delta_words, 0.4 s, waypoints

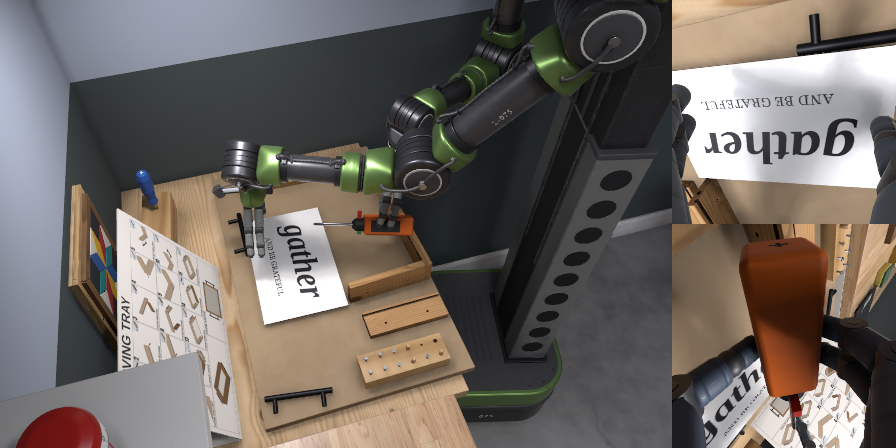R 82 959 806, -22 62 -75, 10 -75 -65, 35, tips 0 -24 143, 12 28 147, -12 29 147. L -199 988 810, 1 98 -19, -2 19 98, 126, tips 0 75 145, 12 -74 147, -12 -74 147. Base. Camera 1951, -2 77 64, 100 3 0

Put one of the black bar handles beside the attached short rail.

R right 4 up 2 away 1 tipaway 0 close 15t500534484i500468488m500468488 L right 4 up 3 away 1 tipaway 0t500500500i500500500m500500500 B501500498
